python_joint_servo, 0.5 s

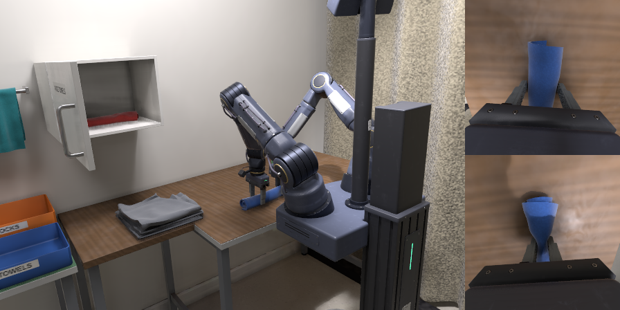R joints -9 56 9 103 -51 37 -32, 448 -66 28, 3 0 -100, -100 -3 -3, 20. L joints -8 56 10 103 -53 36 -28, 447 70 26, 4 0 -100, 100 1 4, 64. Torso joints 538. Base. Camera -726 942 665, 81 -52 -28, -55 -83 -6
right.servo_j([-0.158, 0.982, 0.156, 1.789, -0.882, 0.637, -0.565])
right.gripper.move(0.020)
left.servo_j([-0.140, 0.981, 0.167, 1.806, -0.931, 0.629, -0.492])
left.gripper.move(0.064)
torso.move(0.538)
base.move(0.000, 0.000, 0.000)

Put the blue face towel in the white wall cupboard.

right.servo_j([-0.159, 0.983, 0.155, 1.789, -0.883, 0.635, -0.564])
right.gripper.move(0.019)
left.servo_j([-0.137, 0.977, 0.171, 1.806, -0.927, 0.634, -0.497])
left.gripper.move(0.058)
